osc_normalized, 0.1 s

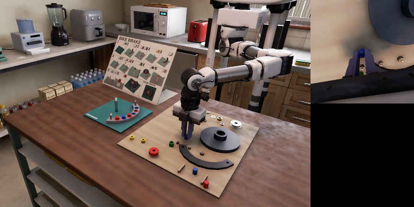R 783 54 32, 0 0 -100, 3 100 0, 13. Base. Camera 1441 361 536, -73 -51 -46, -58 81 2

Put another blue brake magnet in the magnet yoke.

[-0.001, -0.026, 0.054, 0.000, 0.000, 0.000, 1.00, 0.000, 0.000, 0.000]
